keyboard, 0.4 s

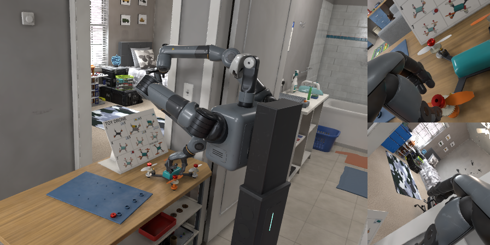R -109 357 1726, 11 90 41, -30 -37 88, 96, tips 17 -13 122, 29 106 123, 6 107 125, -18 107 121. L 23 720 1353, -2 100 2, 93 2 -37, 33, tips 17 -22 123, 26 -72 125, 6 -72 124, -13 -41 65. Base. Camera 828, 3 32 95, 100 -8 0

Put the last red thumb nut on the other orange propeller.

L> r11 ring 0 0 1
